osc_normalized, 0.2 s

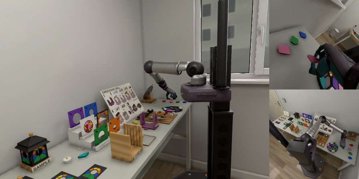R 207 -488 57, 1 -8 -100, -100 1 -1, 14, tips 17 27 107, 17 66 108, 7 45 63, -10 42 56, -22 42 51. Base. Camera 258 1208 485, 18 -97 -18, -98 -17 -6

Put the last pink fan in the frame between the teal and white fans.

[-0.030, 0.073, 0.000, 0.028, 0.003, 0.223, 1.00, 0.000, 0.000, 0.000, 0.000, 0.000, 0.000, 0.000, 0.000, 0.000, 0.000, 0.000, 0.000, 0.000, 0.000, 0.000, 0.000, 0.000, 0.000]
